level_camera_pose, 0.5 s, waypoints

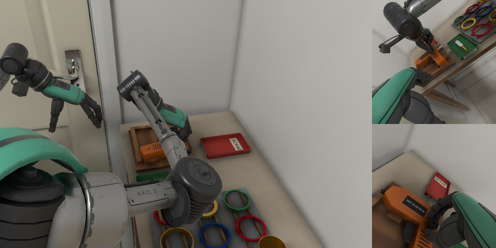R -20 600 760, 0 100 0, 97 0 25, 22, tips 15 28 124, 24 65 125, 6 66 125, -10 40 65, -21 39 59. L -277 530 719, 0 100 0, -97 0 -25, 96, tips 15 12 123, 21 -106 124, 4 -106 125, -13 -107 122, -28 -104 102. Base. Camera 659, 2 58 81, 100 -3 0
R495650440500600500597500525022t500500500i500500500m500500500r500500500l500500500 L431633430500600500403500475096t500500500i500500500m500500500r500500500l500500500 B500500500

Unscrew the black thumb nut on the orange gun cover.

R495650440499600498573502569001t503533487i498484494m499483493r500500495l501501496
